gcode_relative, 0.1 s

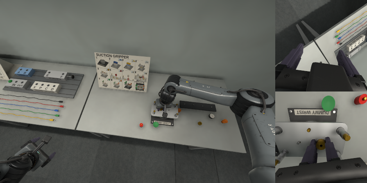R 455 -235 108, 0 0 -100, 15 99 0, 25. L 347 423 243, 41 24 -88, 73 49 47, 94. Base. Camera 224 -15 850, 47 -11 -87, -22 -98 0

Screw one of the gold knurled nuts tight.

T1 G91 G1 X0.0 Y0.0 Z0.0 A0.0 B0.0 C-1.1 S40.0
